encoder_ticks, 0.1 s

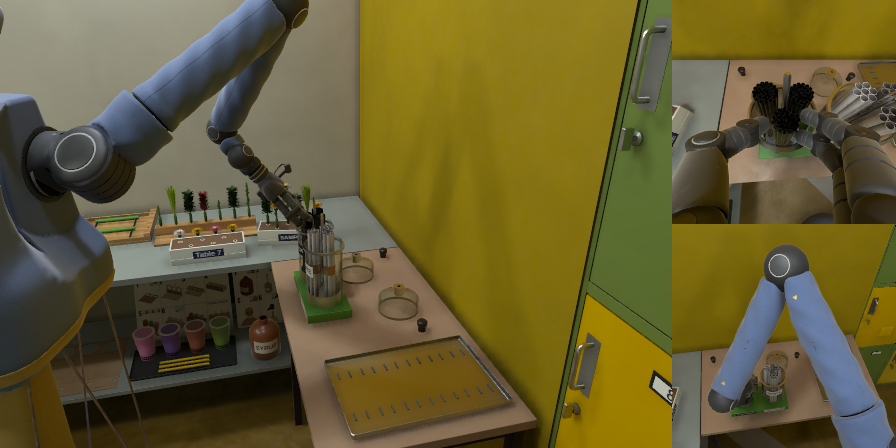R joints -40 140 13 135 -75 -19 -28, 546 -589 1018, 14 -64 -75, -97 -23 1, 37, tips 0 -31 177, 15 30 179, -15 27 177. Torso joints 713. Base. Camera -865 -853 1603, 91 10 -39, 11 -99 -2
1592,3639,2190,3578,1200,1835,1727,37,0,-31,177,15,30,179,-15,27,177,713,0,0,2048

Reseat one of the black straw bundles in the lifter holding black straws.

1595,3639,2190,3580,1199,1837,1727,38,0,-30,177,15,30,178,-15,28,177,713,0,0,2048
